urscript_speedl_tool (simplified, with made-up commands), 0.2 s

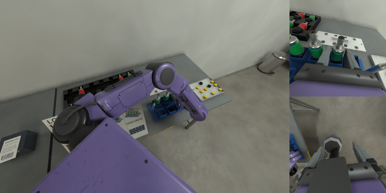R 582 336 -6, 0 100 0, 55 0 -84, 94. L 214 575 411, -36 38 85, 92 0 39, 45. Base. Head 38 56. Camera 668, 0 83 56, 100 0 0

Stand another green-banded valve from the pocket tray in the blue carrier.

right: speedl(in_tool([0.000, 0.000, 0.000, 0.00, 0.00, 0.00]), a=5)
right: rq_move(0)
left: speedl(in_tool([0.121, -0.017, -0.119, -0.01, -0.03, -0.01]), a=5)
left: rq_move(132)
set_base([0.000, 0.000, 0.00])
set_head([0.00, 0.00])
